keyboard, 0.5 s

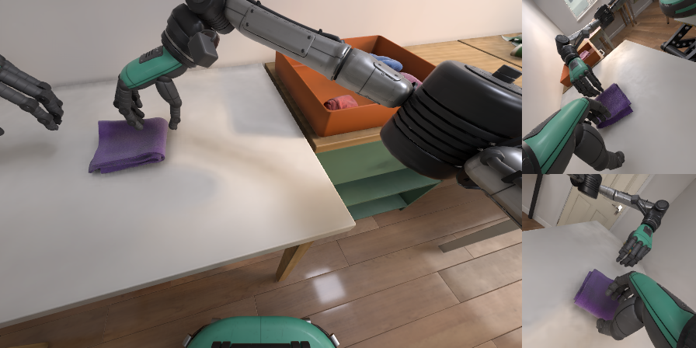R -206 233 297, -23 97 -6, -95 -23 -22, 44, tips 15 18 125, 21 76 125, 4 76 125, -12 77 122, -27 79 109. L -394 198 247, 0 100 0, -97 0 -23, 66, tips 15 -6 124, 21 -88 125, 4 -88 125, -12 -88 121, -27 -88 110. Base. Head 0 32. Camera 1088, 0 80 60, 100 0 0

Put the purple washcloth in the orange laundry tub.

R> a7 f11 s2 L> x1
